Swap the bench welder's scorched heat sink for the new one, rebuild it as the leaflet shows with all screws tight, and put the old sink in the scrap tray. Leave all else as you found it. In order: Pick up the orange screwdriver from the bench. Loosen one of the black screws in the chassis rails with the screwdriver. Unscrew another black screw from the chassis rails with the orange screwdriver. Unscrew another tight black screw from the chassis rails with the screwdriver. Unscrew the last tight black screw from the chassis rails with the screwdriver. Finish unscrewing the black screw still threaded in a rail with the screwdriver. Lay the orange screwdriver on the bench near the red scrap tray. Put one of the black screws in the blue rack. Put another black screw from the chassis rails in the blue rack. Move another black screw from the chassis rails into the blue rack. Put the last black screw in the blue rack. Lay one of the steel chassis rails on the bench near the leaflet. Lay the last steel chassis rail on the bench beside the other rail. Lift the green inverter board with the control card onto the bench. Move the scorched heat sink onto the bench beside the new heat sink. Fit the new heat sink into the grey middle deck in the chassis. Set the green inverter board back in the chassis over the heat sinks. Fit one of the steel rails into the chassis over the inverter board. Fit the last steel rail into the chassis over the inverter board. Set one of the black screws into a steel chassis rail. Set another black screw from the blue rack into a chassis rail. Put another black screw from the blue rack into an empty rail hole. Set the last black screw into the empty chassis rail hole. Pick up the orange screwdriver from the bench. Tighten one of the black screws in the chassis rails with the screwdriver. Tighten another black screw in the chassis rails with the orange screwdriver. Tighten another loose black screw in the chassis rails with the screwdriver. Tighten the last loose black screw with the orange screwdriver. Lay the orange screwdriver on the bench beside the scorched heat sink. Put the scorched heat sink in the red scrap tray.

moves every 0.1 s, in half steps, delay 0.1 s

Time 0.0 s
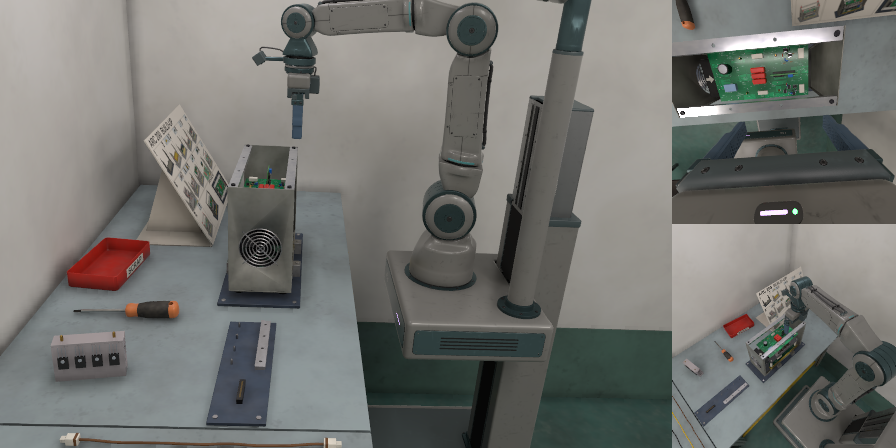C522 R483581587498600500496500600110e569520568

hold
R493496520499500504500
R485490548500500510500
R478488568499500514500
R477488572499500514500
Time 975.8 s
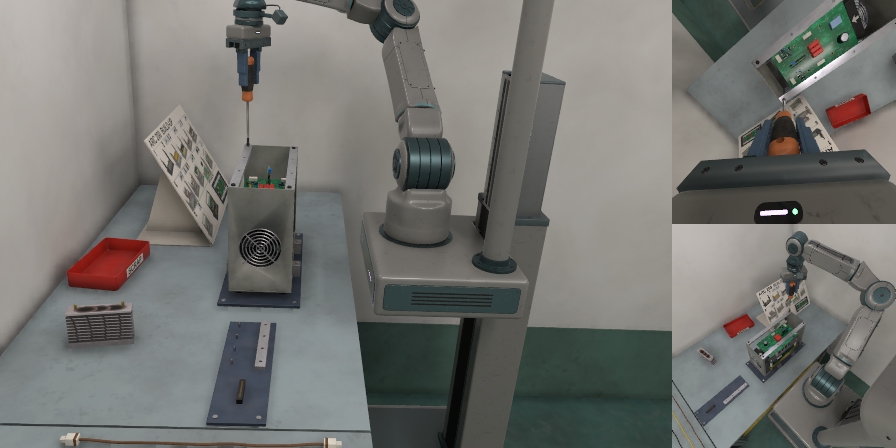C522 R453560609502600499454500411033e536521631

R500504500500534500500
R499504502498568499500
R499504502500580500500
R499504502500576500500
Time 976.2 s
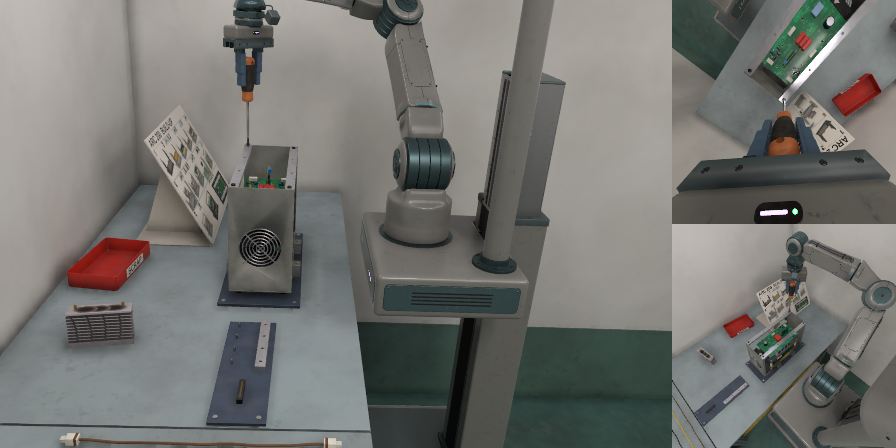C522 R453560609501600498423500436033e538516626

R499504502500548500500
hold
R499504502501502498500
hold
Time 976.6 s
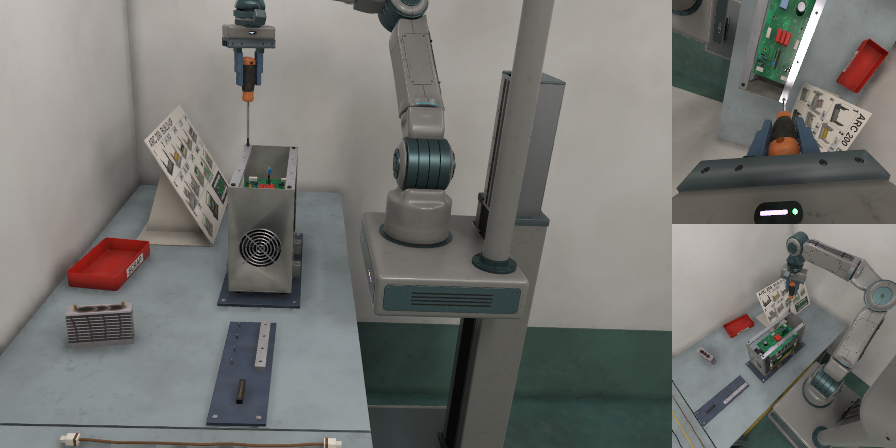C522 R453560609501600497411499454033e539514623

R500504500501506498500
R500502500500534500500
R500502500500564500500
R500504500501578498500
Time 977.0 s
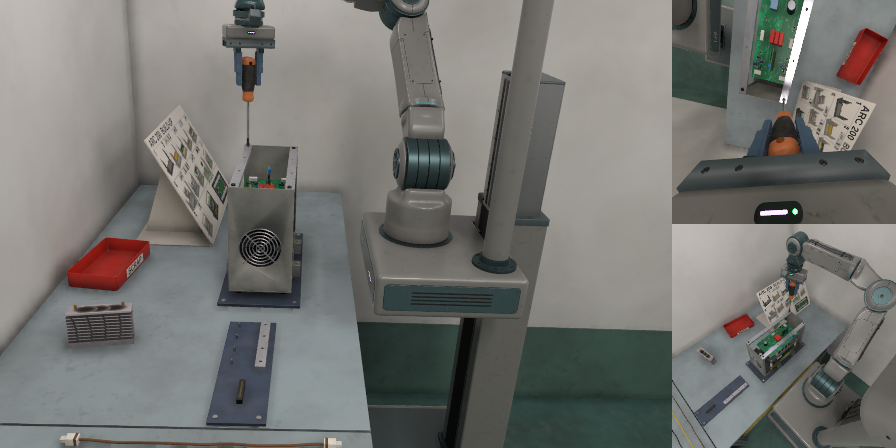C522 R453560609500600497403499477033e540511619

R500504500501574498500
R500504500501546498500
R500504500501518498500
hold
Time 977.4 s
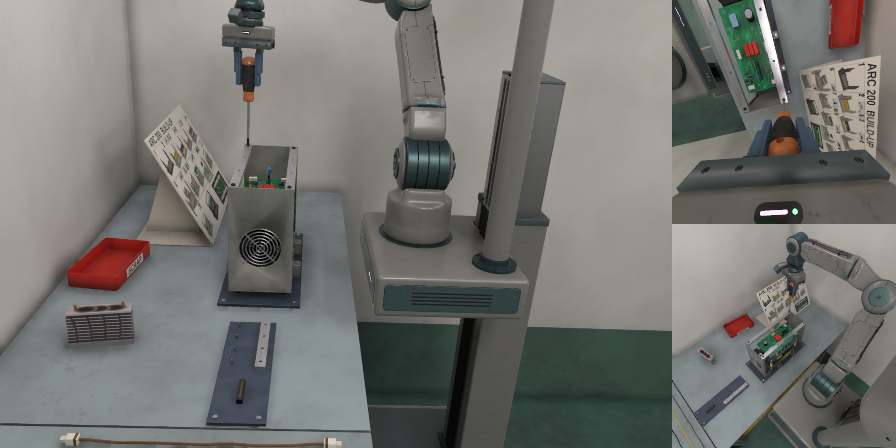C522 R453560609499600497401499513033e541507612

hold
R500504500501538498500e500492483
R499502502501578498500
R499502502501594498500
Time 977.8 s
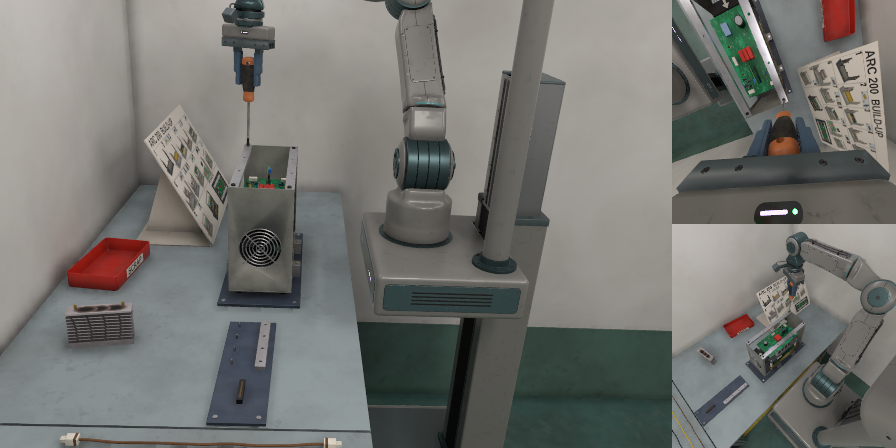C522 R453560609498600497409500541033e541505608

R499502502501596498500
R500502503501596498500
R500502503501596498500e495486459
R500502503501594498500
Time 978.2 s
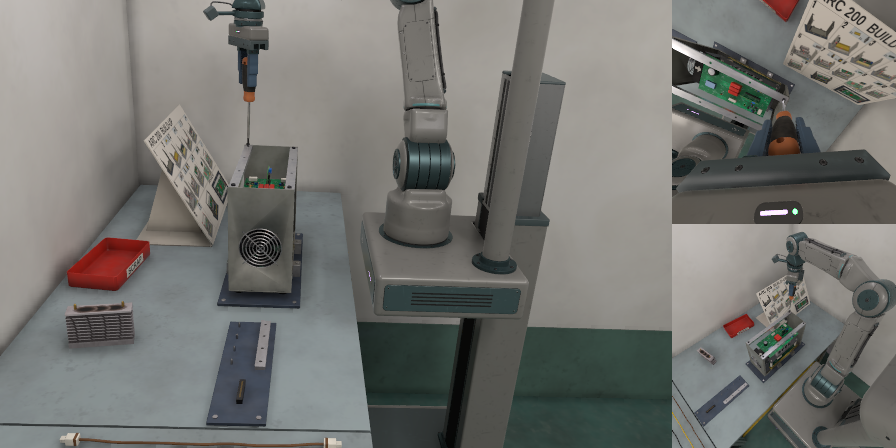C522 R452560609497600499459500591033e540501597

R500500503501594498500
R500502503501596498500
R502502501501596498500e495496479
R502502501501594498500
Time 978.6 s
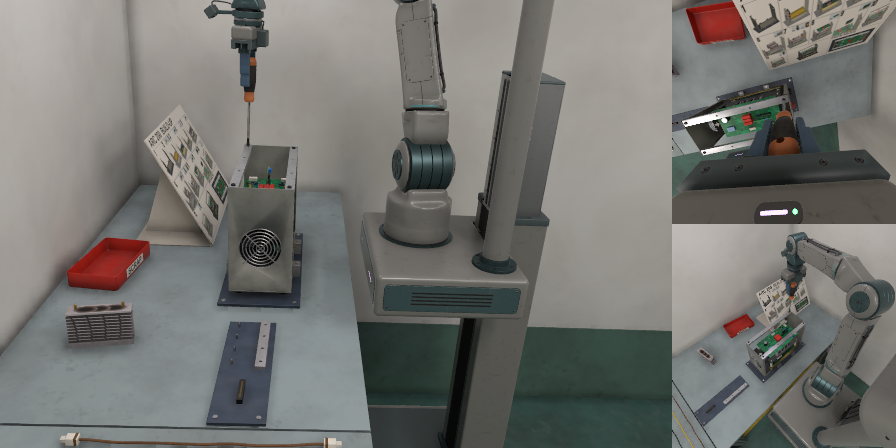C522 R452560609497600500530500595033e538499590

R500502503501594498500
R502502501501596498500
R502502501501596498500
R502502501500596500500
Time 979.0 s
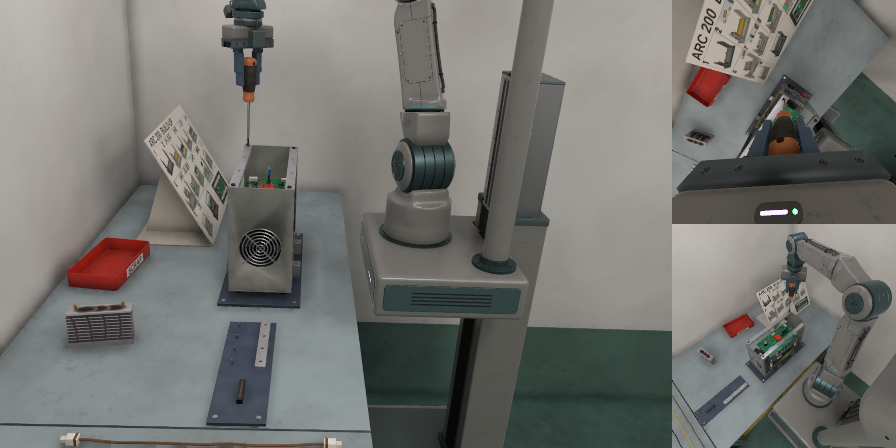C522 R452560609499600502585500552033e537498586

R502502501500596500500e498498496
R502502501501594498500
R502502501500594500500
R502502501500596500500
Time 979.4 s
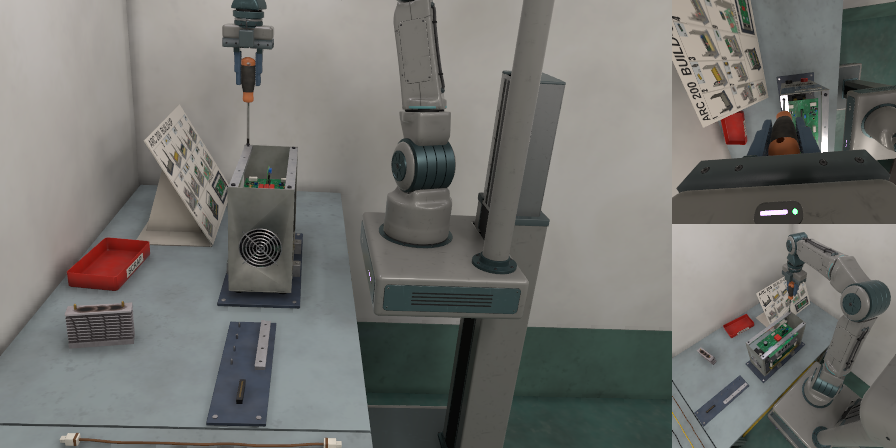C522 R452560610500600502599500483033e537498585

R501502498501590498500
R500502500501556498500
hold
hold
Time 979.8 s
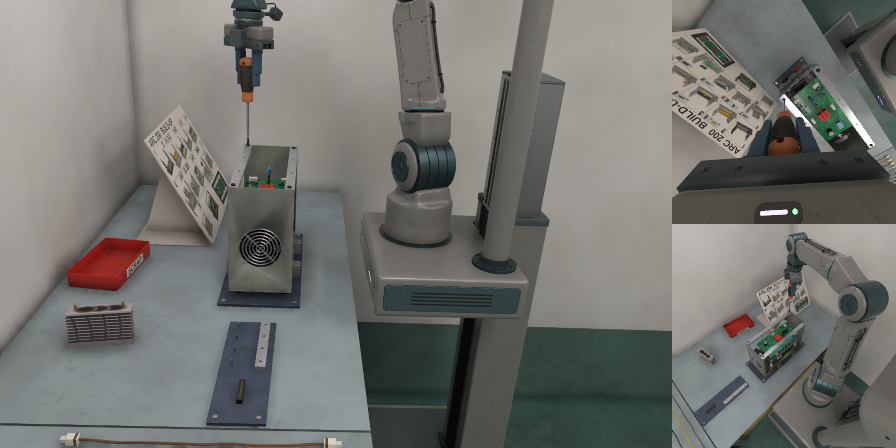C522 R452560610501600501582500443033e536498583

hold
R500498500
R500494500
R498492499
R498492499
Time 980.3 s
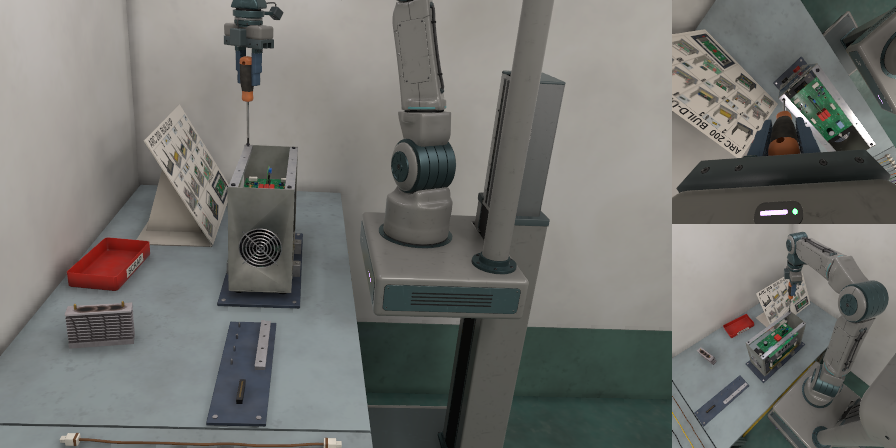C522 R452560610502600502582500443033e536498583

R500492497
R502490494500494500500
R504492495500460500500
R503496500500422500500
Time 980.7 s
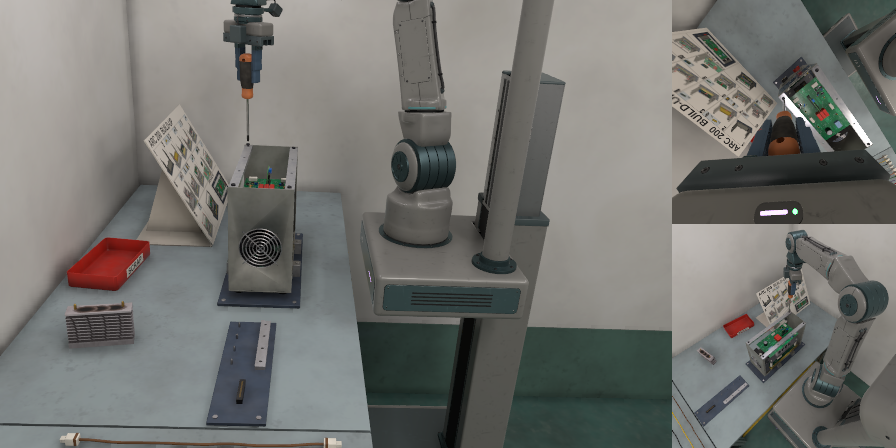C522 R453558609501600502589500454033e537497583

R500500503500404500500e505502511
R499500502500402500500
R500500500500402500500
R500500500500402500500
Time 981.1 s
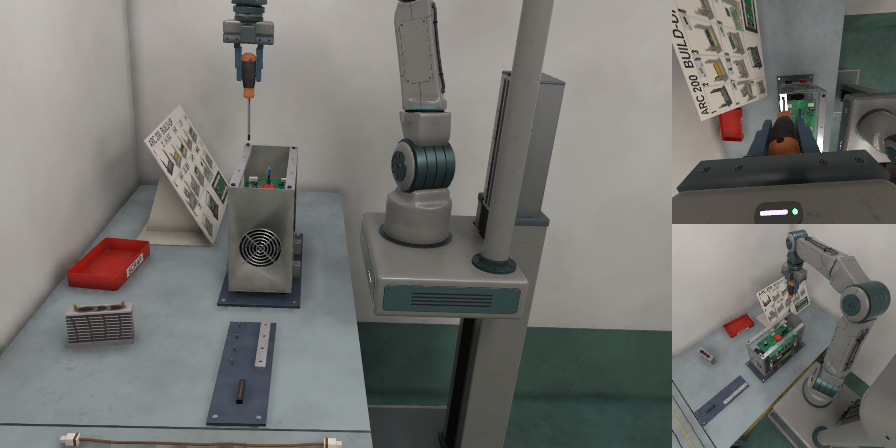C522 R453558609499600503594500534033e537498584

R502500501500402500500e504502515
R502500501498402499500
R502500501498402499500
R498500499500402500500
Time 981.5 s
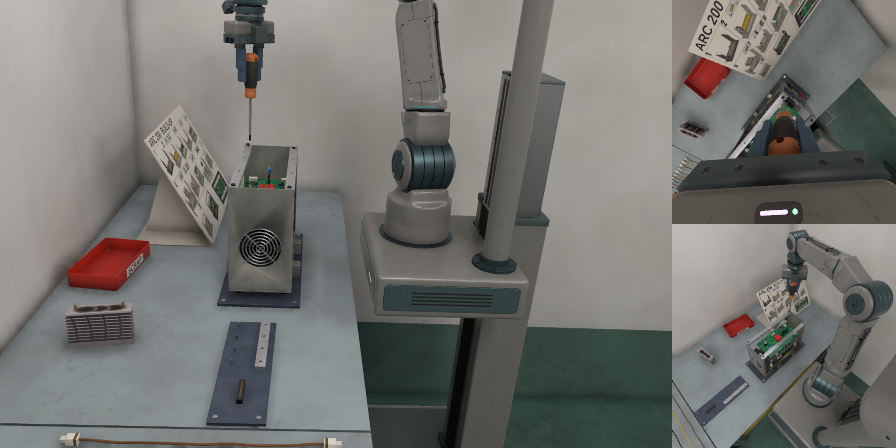C522 R453558609498600501546500589033e538498587

R500500497500402500500
R500500500500402500500e506504519
R500498500500402500500
R502498501500402500500e508506530
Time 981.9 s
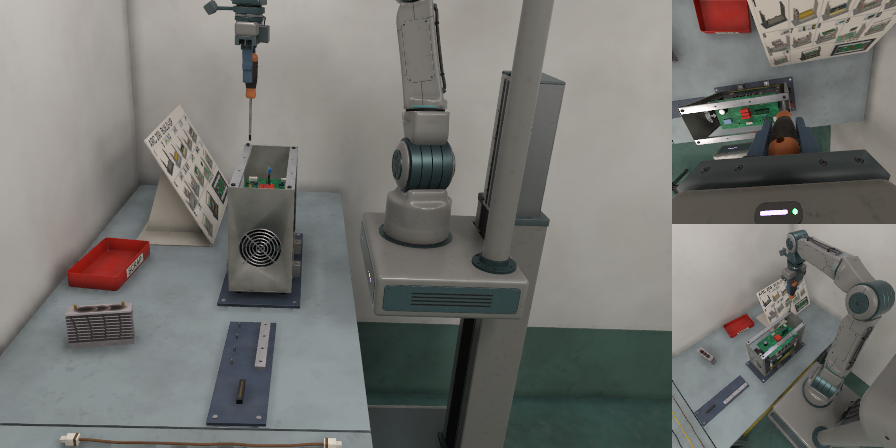C522 R453558609498600500483500599033e539499591

R500500500500402500500
R500500500500402500500
R498498499500402500500e504516545
R500498500500402500500
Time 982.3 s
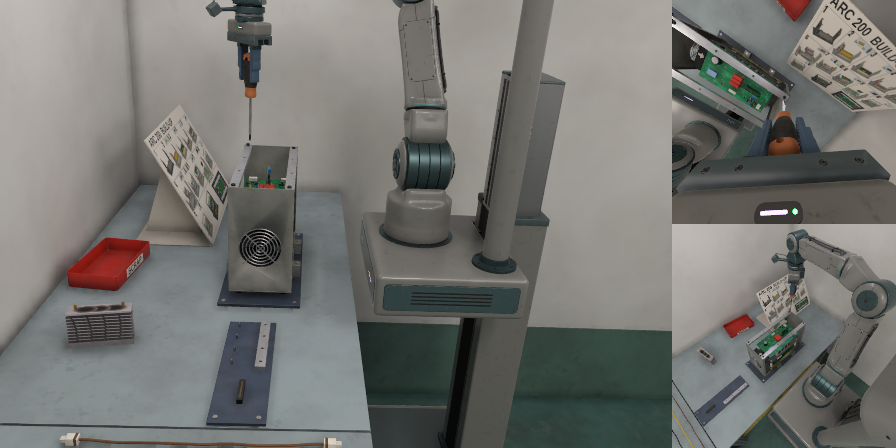C522 R453558609499600498421500561033e540501599

R500500503500402500500
R500500500500402500500
R498500499500402500500
R499500502500402500500e494536565
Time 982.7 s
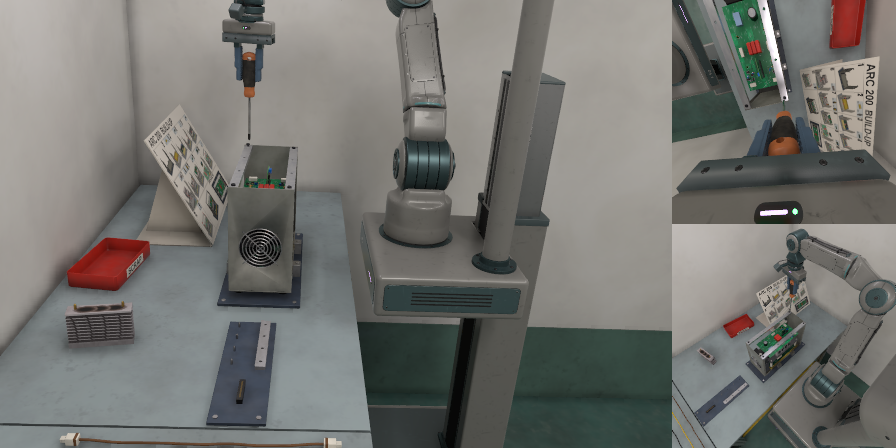C522 R453558610500600498400500491033e541506611

R499500502500402500500
R500500500498402499500
R500500497498402499500
R501500498500408500500
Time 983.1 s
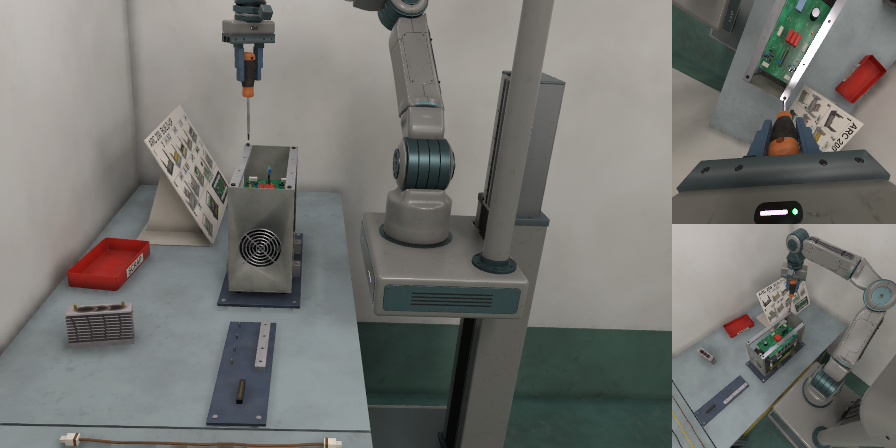C522 R452558610502600499440500420033e538515624

R502500501500444500500
R500500500500480500500
hold
hold
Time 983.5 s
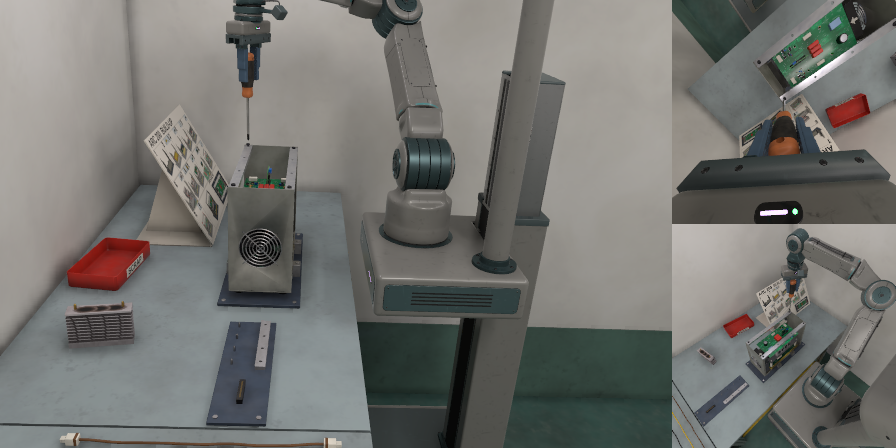C522 R452558610502600499454500411033e537518627

hold
R501498498
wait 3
R500504500
R501508498
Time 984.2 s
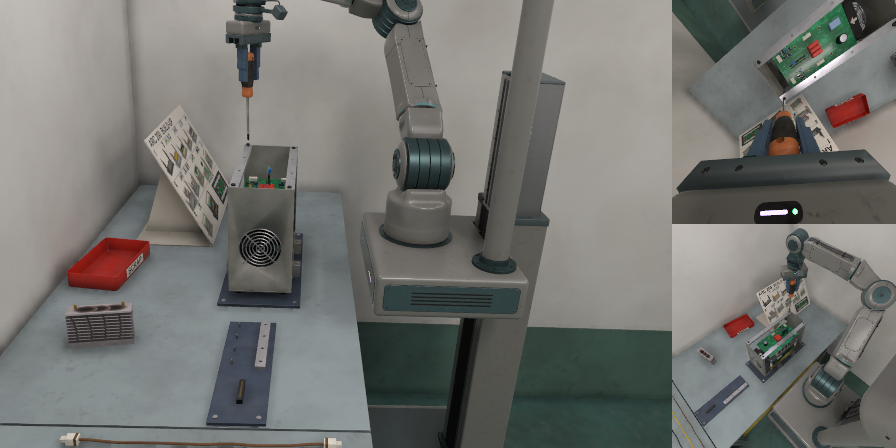C522 R453558610502600499454500411033e537518627

R501510498
R501508498
R500508497
R498506499500502500500
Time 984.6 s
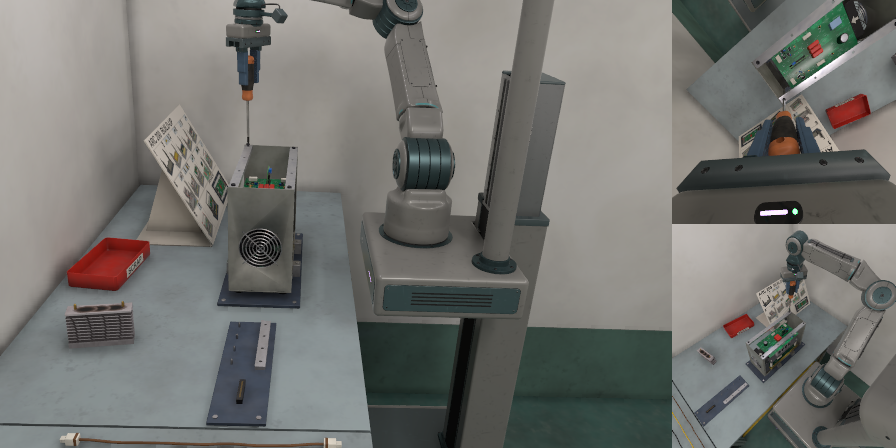C522 R453560609502600499454500411033e537518628

R498504499500516500500
R497502500499530502500
R498502499499536502500
R498502499500540500500
